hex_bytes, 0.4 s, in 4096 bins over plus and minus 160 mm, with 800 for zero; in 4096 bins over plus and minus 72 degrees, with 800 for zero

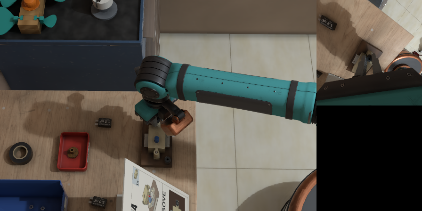R -27 1297 631, 0 100 0, 73 0 68, 16. Camera 1363, -2 89 46, 100 2 0

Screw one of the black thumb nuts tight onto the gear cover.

8028028037FF7FECE7E65
